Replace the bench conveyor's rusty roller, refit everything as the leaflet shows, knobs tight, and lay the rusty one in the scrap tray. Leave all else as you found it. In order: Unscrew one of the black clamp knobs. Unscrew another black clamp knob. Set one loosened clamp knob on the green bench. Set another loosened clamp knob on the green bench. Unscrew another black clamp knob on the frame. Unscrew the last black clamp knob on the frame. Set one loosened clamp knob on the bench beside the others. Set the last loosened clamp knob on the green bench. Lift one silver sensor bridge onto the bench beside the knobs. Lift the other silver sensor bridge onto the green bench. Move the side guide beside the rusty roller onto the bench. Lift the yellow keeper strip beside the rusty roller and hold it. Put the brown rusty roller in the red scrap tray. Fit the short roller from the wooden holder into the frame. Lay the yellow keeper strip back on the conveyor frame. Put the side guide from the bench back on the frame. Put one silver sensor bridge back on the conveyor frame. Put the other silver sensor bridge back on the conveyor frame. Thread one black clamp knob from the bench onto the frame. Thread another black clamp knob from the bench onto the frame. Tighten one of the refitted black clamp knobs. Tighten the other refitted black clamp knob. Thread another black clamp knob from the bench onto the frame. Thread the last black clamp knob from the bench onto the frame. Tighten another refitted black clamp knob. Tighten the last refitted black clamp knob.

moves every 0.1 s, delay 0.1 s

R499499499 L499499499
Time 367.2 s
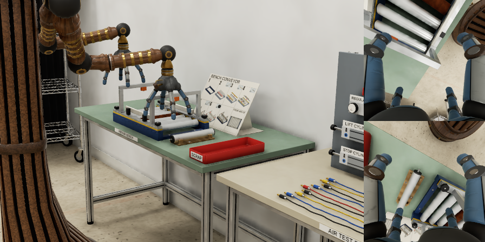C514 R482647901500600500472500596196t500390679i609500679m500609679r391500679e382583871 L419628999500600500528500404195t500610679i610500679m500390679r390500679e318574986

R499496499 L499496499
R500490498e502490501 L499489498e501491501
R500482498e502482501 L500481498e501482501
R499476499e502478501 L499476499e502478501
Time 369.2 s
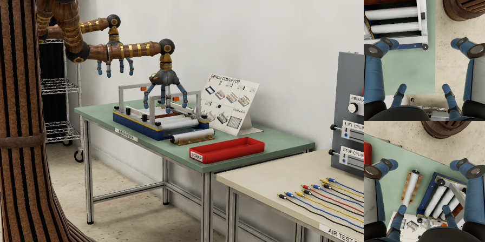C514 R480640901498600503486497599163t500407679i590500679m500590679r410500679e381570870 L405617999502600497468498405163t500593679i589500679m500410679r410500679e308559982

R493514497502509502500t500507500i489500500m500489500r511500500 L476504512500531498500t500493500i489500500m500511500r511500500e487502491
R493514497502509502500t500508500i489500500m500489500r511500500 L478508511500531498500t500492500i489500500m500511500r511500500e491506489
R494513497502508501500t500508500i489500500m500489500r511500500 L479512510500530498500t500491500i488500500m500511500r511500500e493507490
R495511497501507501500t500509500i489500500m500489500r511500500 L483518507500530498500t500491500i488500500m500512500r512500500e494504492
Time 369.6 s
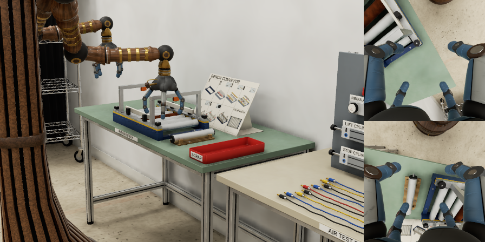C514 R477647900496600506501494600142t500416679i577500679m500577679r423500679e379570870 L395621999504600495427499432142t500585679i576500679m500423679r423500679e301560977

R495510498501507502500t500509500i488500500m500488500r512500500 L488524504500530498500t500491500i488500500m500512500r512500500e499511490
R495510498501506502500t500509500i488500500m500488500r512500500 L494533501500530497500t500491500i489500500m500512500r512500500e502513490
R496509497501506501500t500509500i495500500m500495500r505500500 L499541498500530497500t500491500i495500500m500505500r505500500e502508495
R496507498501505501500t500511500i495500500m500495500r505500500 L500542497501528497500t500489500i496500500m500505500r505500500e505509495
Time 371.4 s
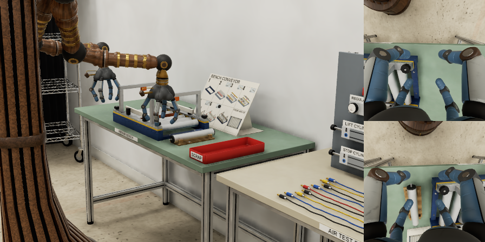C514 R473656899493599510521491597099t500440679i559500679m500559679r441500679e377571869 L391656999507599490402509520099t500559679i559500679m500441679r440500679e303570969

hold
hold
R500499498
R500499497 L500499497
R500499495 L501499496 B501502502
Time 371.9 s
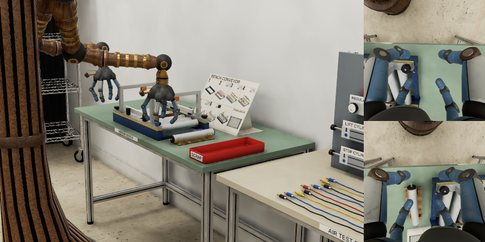C514 R473656899493599510521491597099t500440679i559500679m500559679r441500679e377571869 L391656999507599490402509520099t500559679i559500679m500441679r440500679e303570969

R500499493 L502499494 B501504503
R500499492500501500500 L503499494500501500500 B502504503
R500499491 L504499493 B502505504
R501500489500501500500 L505499491500501500500 B502506505
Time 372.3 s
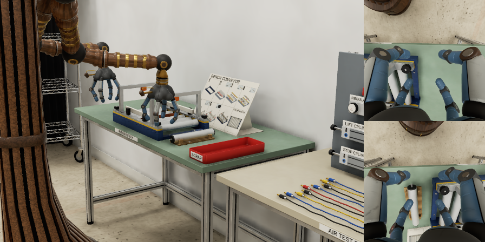C514 R473656899493599510521491597099t500440679i559500679m500559679r441500679e377571870 L391656999507599490402509520099t500559679i559500679m500441679r440500679e302571970

R501500487 L506499490500501500500 B503507505
R500499485500501500500e499500500 L506498489500501500500 B503507506
R501499484500502500500 L507498488500502500500 B503508507
R501499483 L507499487 B504509507
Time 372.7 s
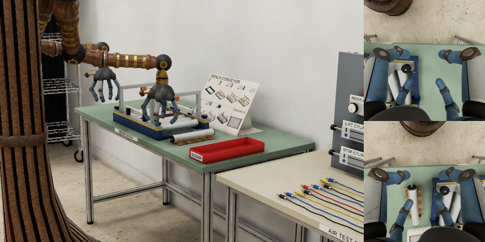C514 R473656899493599510521491597099t500440679i559500679m500559679r441500679e376572874 L391656999507599490402509520099t500559679i559500679m500441679r440500679e300572972

R501499481500501500500 L508499486500501500500 B504510508
R502500481500502500500 L510499485500502500500 B504511509
R502499479500502500500 L510499484500502500500 B505512509
R502499477500502500500 L511499483500502500500 B505512510
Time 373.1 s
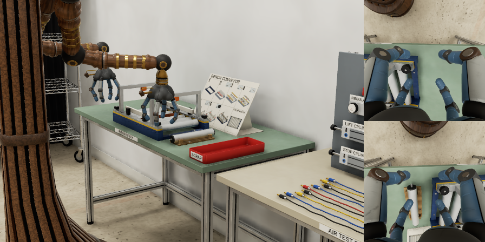C514 R473656899494599511521491597099t500440679i559500679m500559679r441500679e375575877 L391656999507599490402509520099t500559679i559500679m500441679r440500679e298573975

R503500476500502500500e501502498 L512500482500502500500 B505512510
R502500476500502500500 L512499481500502500500 B505513511
R502499475500502500500 L512498481500502500500 B505514511
R503499475500502500500 L512499481499503500500 B506514511
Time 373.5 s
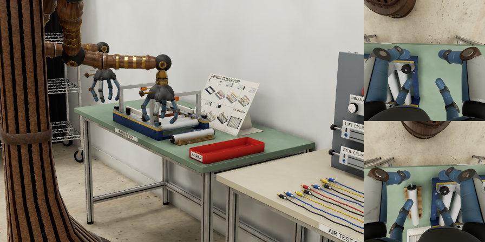C514 R473656899494599511520491597099t500440679i559500679m500559679r441500679e374577882 L391656999507599491402508520099t500559679i559500679m500441679r440500679e296575979

R503500474500503500500 L512499480499503500500 B506515512
R503500472 L513499480500502500500 B506515512
R502499472500502501500e503503498 L513499480500502500500 B506515512
R503499472500503501500 L513499478500503500500 B506515512
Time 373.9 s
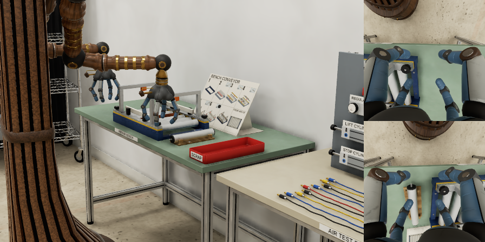C514 R473656899493599511521490597099t500440679i559500679m500559679r441500679e374579888 L391656999506599490402508520099t500559679i559500679m500441679r440500679e294577983

R503500472499503500500 L514499478500503499500 B506515513
R503500472499502500500 L514499479500502499500 B506516513
R503499472500502500500 L513499479500502500500 B506516513
R503500472500503500500 L513499479500503500500 B506515512
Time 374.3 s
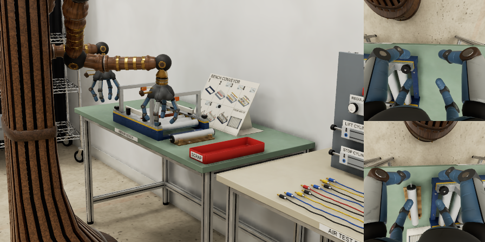C514 R473656899493599511520491598099t500440679i559500679m500559679r441500679e373581893 L391656999507599490402509520099t500559679i559500679m500441679r440500679e291579986

R503500472500503500500 L514499479500503500500 B506515512
R503500472500502500500e505503498 L514499479500502500500 B506515512
R503499472500502500500 L513499480500502500500 B506515512
R502499474500502500500 L513499480500502500500 B506515512
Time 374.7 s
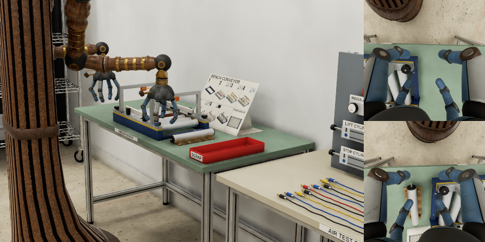C514 R473656899494599511521491597099t500440679i559500679m500559679r441500679e374583899 L391656999507599490402509520099t500559679i559500679m500441679r440500679e289581991

R502499475500502500500 L513499480500503500500 B506514512
R502500475500502500500 L512499481 B505514511
R503500475500502500500 L512499482500502500500 B505513510
R503499476499503500500 L511499482500502500500 B505513510
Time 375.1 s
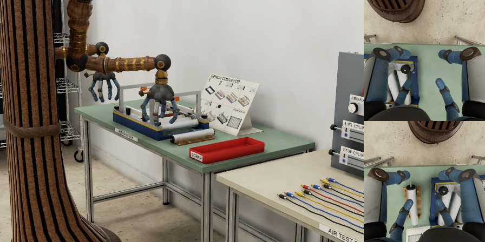C514 R472656899494599511520490597099t500440679i559500679m500559679r441500679e374585904 L391656999507599490402509520099t500559679i559500679m500441679r440500679e288584995

R503500477 L510499483500502500500 B505512510
R502500479500502500500 L510499484499502500500 B505511510
R502500480 L510499485500502500500 B504511509
R502500482500501501500 L509499486500502500500 B504510508
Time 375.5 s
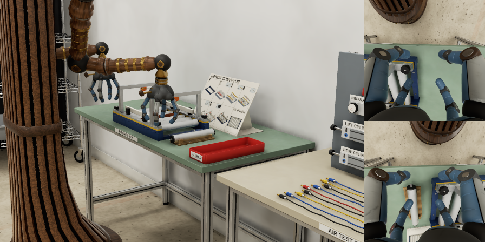C514 R472656899494599511521491597099t500440679i559500679m500559679r441500679e375587909 L390656999507599490402509520099t500559679i559500679m500441679r440500679e287586999

R501499483500501500500 L508499487 B504509507
R502499484500502500500 L507499488500501500500 B504509507
R502500485 L507499488e504501503 B503508506
R501500487500501500500 L506500490500501500500 B502507506
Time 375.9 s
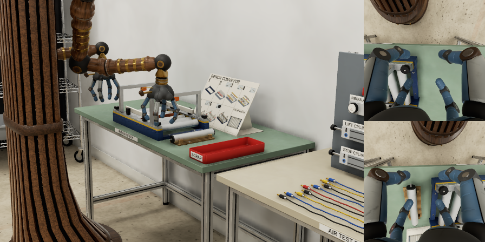C514 R473656899493599511520491597099t500440679i559500679m500559679r441500679e375589913 L390656999507599490402509519099t500559679i559500679m500441679r440500679e286587999

R501500489500501500500 L505499491 B502506505
R500499490 L504498492500501499500 B502505504
R500500492 L503499494 B502504503
R501500493500501500500 L502500495500501500500 B501503502
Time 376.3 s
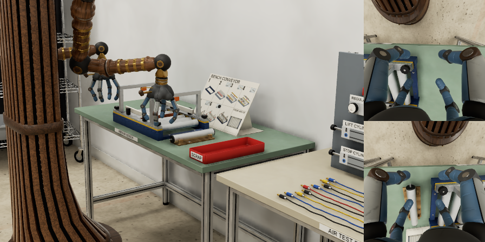C514 R472656900493599510520491598099t500440679i559500679m500559679r441500679e376590915 L390656999507599490402509519099t500559679i559500679m500441679r440500679e285588999

R501500495 L502499496 B501502502
hold
hold
hold
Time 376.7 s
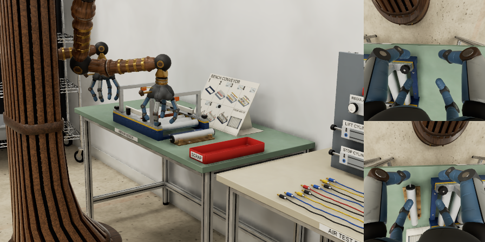C514 R472656900493599510520491597099t500440679i559500679m500559679r441500679e376591916 L390656999507599490402509520099t500559679i559500679m500441679r440500679e284588999

Le503505494
Le506512483
Le509516476
Le512517474
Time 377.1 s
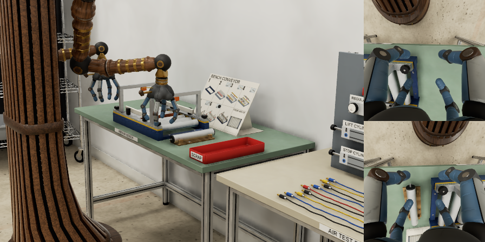C514 R472656900493599510520491597099t500440679i559500679m500559679r441500679e376591916 L390656999507599490402509520099t500559679i559500679m500440679r440500679e285591999

Le513516475
Le514515476
Le515514476
Le515513477
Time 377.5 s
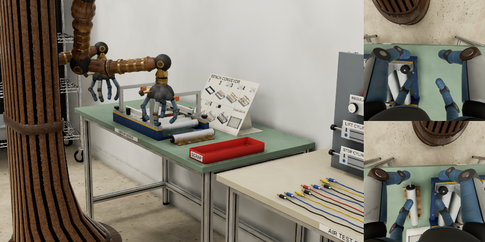C514 R472656900493599510520491597099t500440679i559500679m500559679r441500679e376591916 L390656999508599489402510520099t500559679i559500679m500440679r440500679e290597989

Le516512478
Le516512478
Le516510479
Le516509481
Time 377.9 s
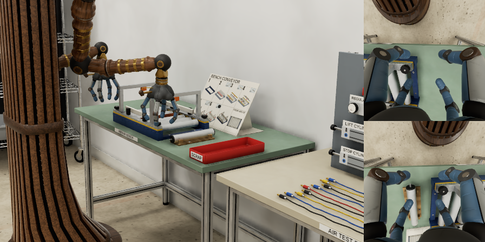C514 R472656900493599510520491597099t500440679i559500679m500559679r441500679e376591916 L390656999508599490402510520099t500559679i559500679m500440679r440500679e298604977

Le516508482
Le516508483
Le516506484
Le515506485
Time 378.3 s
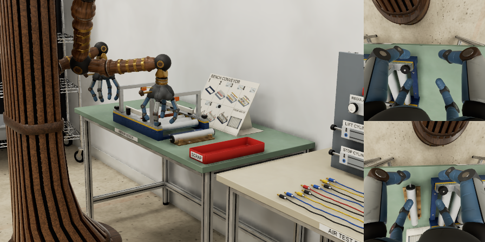C514 R472656900493599510520491597099t500440679i559500679m500559679r441500679e376591916 L390656999508599490402510520099t500559679i559500679m500440679r440500679e302606971

Le515505486
Le514504487
Le514504489
Le513504490
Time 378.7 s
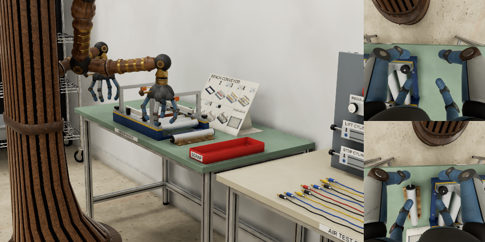C514 R472656900493599510520491597099t500440679i559500679m500559679r441500679e376590916 L390656999507599490402509520099t500559679i559500679m500440679r440500679e308608964

Le512503491
hold
hold
hold
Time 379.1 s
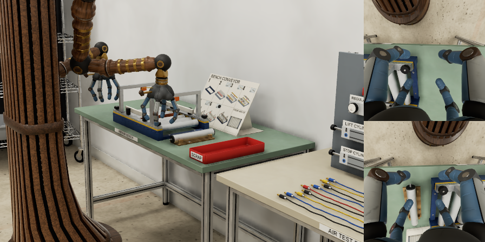C514 R472656900493599510520491597099t500440679i559500679m500559679r441500679e376591916 L390656999507599490402509520099t500559679i559500679m500440679r440500679e312609961

R500509498 L499508498
R501518498 L500517498
R501519499500499500500 L500519498500499501500
R500516499 L499515498
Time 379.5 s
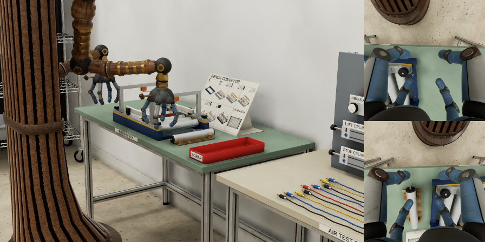C514 R473661900493599510520491598099t500440679i559500679m500559679r441500679e376591915 L390661999507599490402509519099t500559679i559500679m500440679r440500679e311609961

R499512498 L499511498
R499508501 L497507497
R497503511 L486503488
R493500521 L478500478
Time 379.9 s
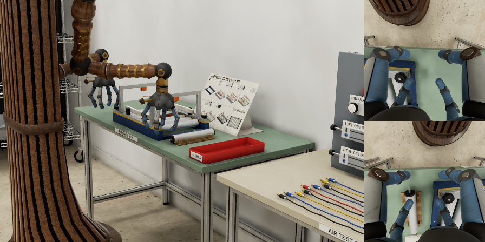C514 R472666901493599510520492598099t500440679i559500679m500559679r441500679e376591914 L389666999506599490402508519099t500559679i559500679m500440679r440500679e309609960

R488499519 L491499471
R483500513m504504501 L512499470
R480501505m505503501 L523500483
R480500496m509498500 L525500498
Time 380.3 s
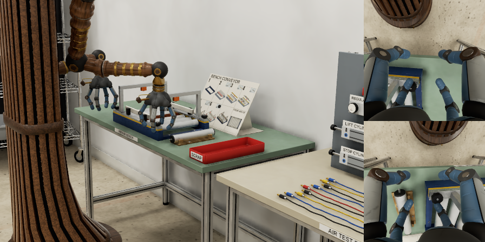C514 R468666908494599510521491597105t500440679i559500679m491565679r441500679e371588917 L388666999506599490402508519099t500559679i560500679m500441679r440500679e299606958

R482500486m509492499e489490508 L521499508
R486500477m509488498e497489513 L514499514m495495501
R501500469m507485498e510500504 L505498519m493495501
R516500469m503487498 L496499521m490499500
